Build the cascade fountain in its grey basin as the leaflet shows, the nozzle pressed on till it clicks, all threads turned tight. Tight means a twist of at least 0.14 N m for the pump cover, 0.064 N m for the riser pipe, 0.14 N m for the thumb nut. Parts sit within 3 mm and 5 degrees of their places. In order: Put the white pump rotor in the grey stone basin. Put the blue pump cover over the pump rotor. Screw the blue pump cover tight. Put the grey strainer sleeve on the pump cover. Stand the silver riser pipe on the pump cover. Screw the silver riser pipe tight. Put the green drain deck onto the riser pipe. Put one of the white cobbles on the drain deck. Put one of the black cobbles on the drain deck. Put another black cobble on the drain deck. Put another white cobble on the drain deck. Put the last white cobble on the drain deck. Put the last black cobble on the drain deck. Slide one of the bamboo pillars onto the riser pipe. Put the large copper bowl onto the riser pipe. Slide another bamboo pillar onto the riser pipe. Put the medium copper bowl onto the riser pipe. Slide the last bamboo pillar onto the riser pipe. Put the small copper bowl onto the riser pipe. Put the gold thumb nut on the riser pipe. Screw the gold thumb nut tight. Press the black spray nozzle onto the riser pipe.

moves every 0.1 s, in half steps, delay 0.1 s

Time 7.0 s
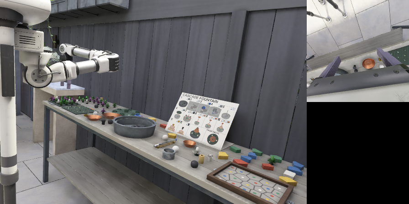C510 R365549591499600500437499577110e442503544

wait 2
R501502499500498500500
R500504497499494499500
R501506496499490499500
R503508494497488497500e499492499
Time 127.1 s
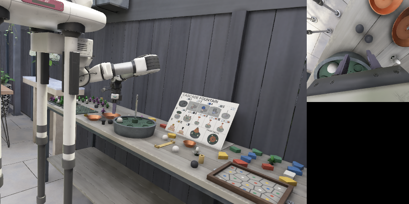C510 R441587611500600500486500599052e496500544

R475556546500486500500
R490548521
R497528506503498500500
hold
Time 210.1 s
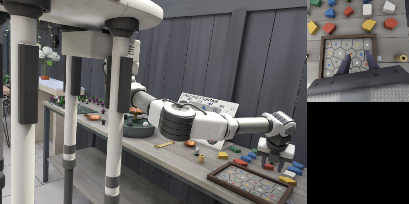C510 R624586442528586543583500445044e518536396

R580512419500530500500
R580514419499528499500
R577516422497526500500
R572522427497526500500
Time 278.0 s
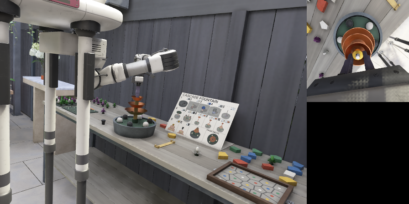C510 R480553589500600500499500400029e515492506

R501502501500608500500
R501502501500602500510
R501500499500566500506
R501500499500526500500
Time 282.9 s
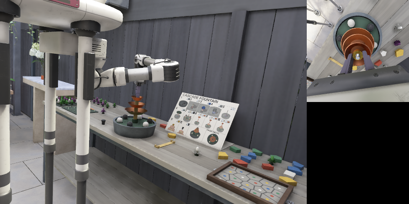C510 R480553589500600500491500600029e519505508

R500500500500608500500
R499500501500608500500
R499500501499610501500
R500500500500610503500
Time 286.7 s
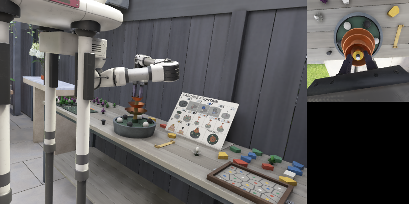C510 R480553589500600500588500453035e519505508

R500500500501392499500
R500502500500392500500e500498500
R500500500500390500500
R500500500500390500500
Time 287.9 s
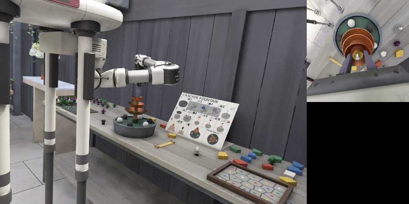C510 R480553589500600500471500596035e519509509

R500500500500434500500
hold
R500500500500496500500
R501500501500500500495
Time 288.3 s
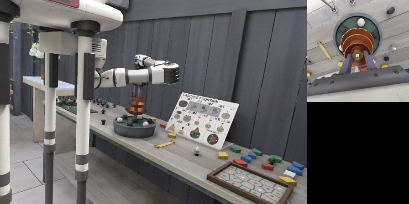C510 R480553589500600500437500577035e519508508

hold
hold
hold
R500500500500500500495
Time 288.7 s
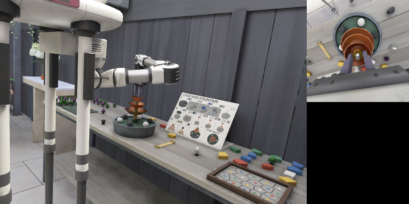C510 R480553589500600500437500577030e519508508

hold
R500500500500500500495
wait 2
R500500500500544500500
R500500500500588500500
R500500500500608500500
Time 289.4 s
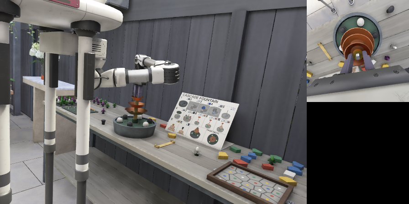C510 R480553589500600500445500584029e519507508

R500500500500608500500
R499500501500608500500
R499500501500608500500
R499500501500610500500
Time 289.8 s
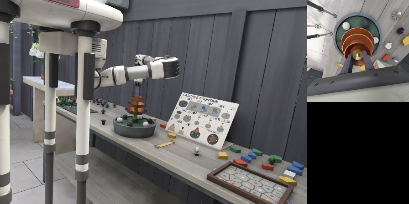C510 R480553589500600500510500599029e518500507

R499500501501610501500
R499500501501610501500e493480496
R499500501499608501500e499494501
R500500503499608501500
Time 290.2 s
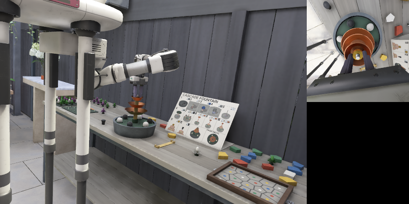C510 R480553589500600500578500563029e516493505

R500500503501610501500e500502500
R500500503501610501500e501504499
R500500503500608500500e503506500
R500500503500608500500e501504501
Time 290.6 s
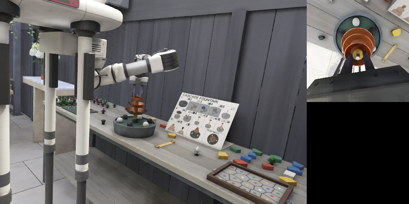C510 R480553589500600500599500489029e516493505

R500500503500610500500e501502501
R501500501500612500500e503508500
R501500501500612500500
R499502501500612500495e500498500
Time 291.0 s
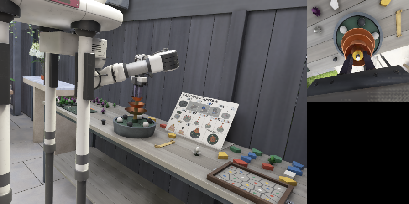C510 R480553589500600500556500417032e516493506

R499500501500604500500e503506500
R499500501500566500500
hold
R500500500501506501500
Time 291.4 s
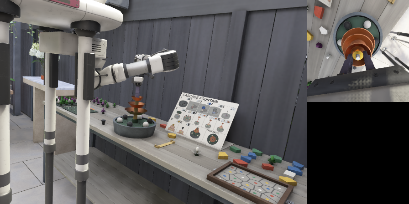C510 R480553589500600500495500400031e516493506

hold
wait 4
R500500500500502500510
R500500500500502500505
hold
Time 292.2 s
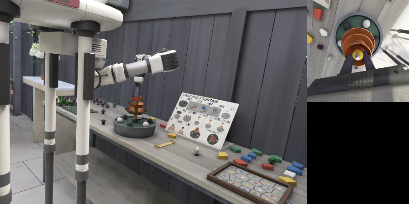C510 R480553589500600500490500400031e516493505

R500500500500500500500
hold
hold
hold
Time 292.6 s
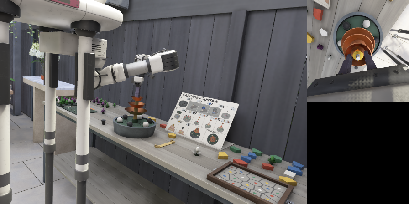C510 R480553589500600500490500401036e516493505

hold
R497478503
R489462503
R457472508500502500500e500500528
R423498513499506499500e503518555
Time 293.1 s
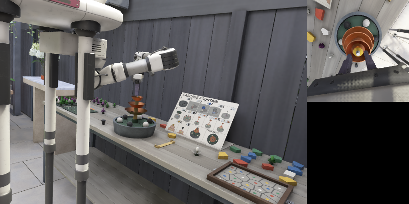C510 R478548589500600500490500401036e515491506

R408526520e499518574
R406544524500504500510e492508578
R411554526e488508579
R416562526e483514583
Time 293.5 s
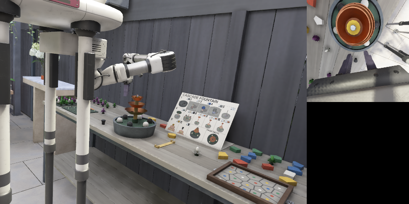C510 R460555594500600500486500401036e515494519

R423568530
R426572533
R430574534501498501500
R434576536
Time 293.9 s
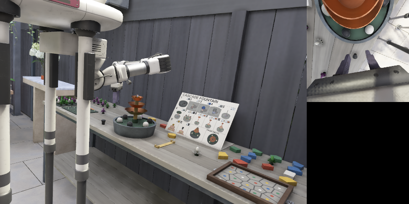C510 R445567599500600500486500401046e510497537

R440578539500496500500
R443580542
R447580540
R454576533501498501500e468554556
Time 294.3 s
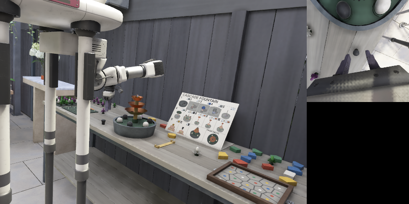C510 R431586608500600499488499401046e503505554

R470564521
R486548511
R494526506
hold
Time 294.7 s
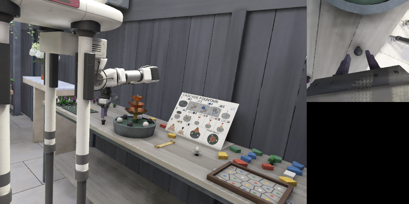C510 R425598612500600500489500401046e498514563

R500500500
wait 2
R500512497
R500526494
R501532496
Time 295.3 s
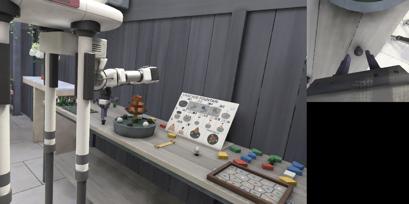C510 R425599612500600500489500401046e498515563

R499528499
R500518500
hold
R500500500
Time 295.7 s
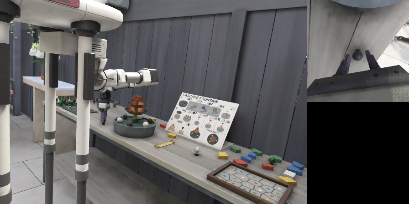C510 R425605612500600500489500401046e497518564

R499500499500498500460
R500500500500498500460
R500500500500500500460
hold
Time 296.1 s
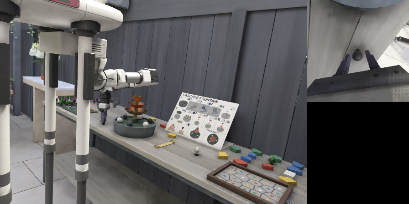C510 R425605612500600500490500400046e497518564

hold
R500500500500500500468
hold
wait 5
R500476500
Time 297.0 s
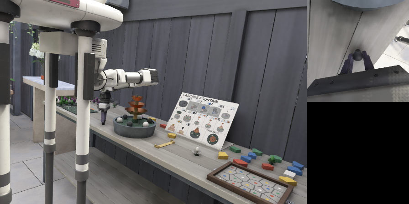C510 R425605612500600500490500401028e497518564

R501450499
R507420499500498500500
R511404497
R514394495500498500500
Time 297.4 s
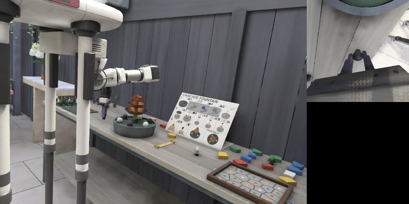C510 R426596612500600500490500400028e498513562

R517392495499496499500
R524392493499496499500
R531396489500496500500
R544402482500496500500
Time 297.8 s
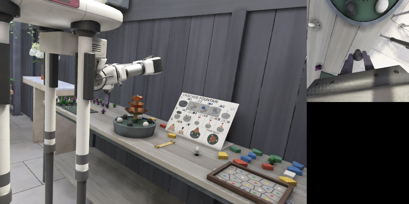C510 R430570610500600500493500400028e501501556

R557410475500496500500e529470438
R571424470500496500500
R582438467499496499500
R590450463497496500500
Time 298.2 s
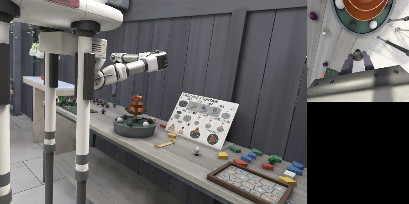C510 R443552605500600501496501400028e507494542

R594458459
R597464459500496500500
R597466459
R595470460499496499500e520512420
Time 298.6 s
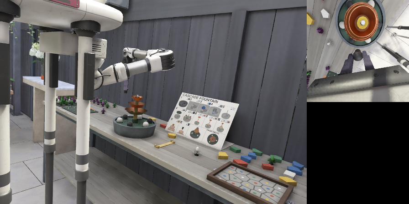C510 R463543596500600500499500400028e513492524

R587476463e515516429
R565496473500498500500
R541510482
R520512492
